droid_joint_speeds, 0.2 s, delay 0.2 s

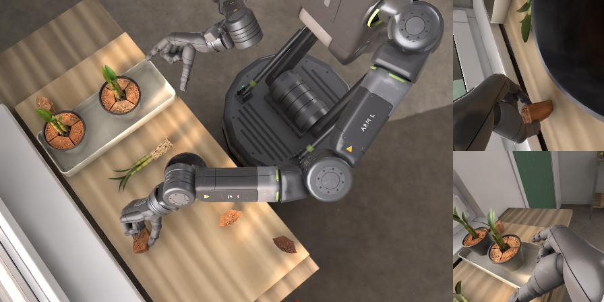R joints 14 7 -49 130 -51 -112 118, 406 -120 147, 77 13 -62, 17 -99 0, 72, tips 15 -12 123, 15 105 124, 6 44 75, -10 40 67, -22 39 60. L joints 65 20 -66 64 36 -52 -32, 688 152 58, 49 49 -72, -49 84 24, 16, tips 15 -24 124, 15 -65 125, 7 -45 63, -11 -43 56, -22 -42 51. Torso joints 289. Base. Camera 617 386 1239, -18 -23 -96, -78 62 0

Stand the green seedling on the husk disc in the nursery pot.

[0.16, -0.13, 0.05, -0.30, 0.13, 0.18, -0.01, 0.39, 0.001, 0.041, 0.007, 0.000, -0.069, 0.004, 0.000, 0.000, 0.000, 0.000, 0.000, 0.000, 0.000, 0.000, 0.000, 0.08, 0.16, 0.03, 0.30, 0.17, -0.16, -0.15, 1.00, 0.000, 0.000, 0.000, 0.000, 0.000, 0.000, 0.000, 0.000, 0.000, 0.000, 0.000, 0.000, 0.000, 0.000, 0.000, 0.000, 0.000, 0.000, 0.00]
